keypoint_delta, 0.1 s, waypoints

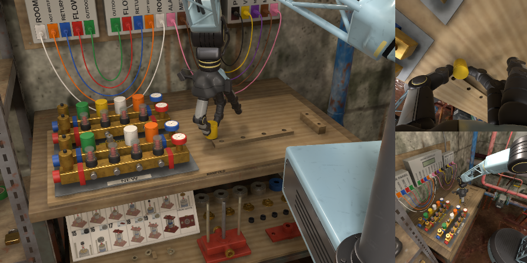R 29 571 1089, 3 100 5, 54 -6 84, 27, tips 0 -28 175, 30 107 170, 0 23 178, -30 109 170. Camera 630, -1 48 88, 100 2 0

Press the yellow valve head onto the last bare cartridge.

R447429478508499509492501484t500534485i500494504m500451470r500497502
